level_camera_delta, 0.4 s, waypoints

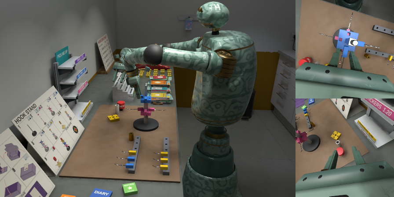R -196 554 1652, -26 71 -66, -93 0 38, 45. L -46 549 1380, 26 97 -1, -5 1 -100, 30. Base. Camera 1549, 0 38 92, 100 0 0

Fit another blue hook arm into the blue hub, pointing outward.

R500500500 L492474490500500500500 B500500500
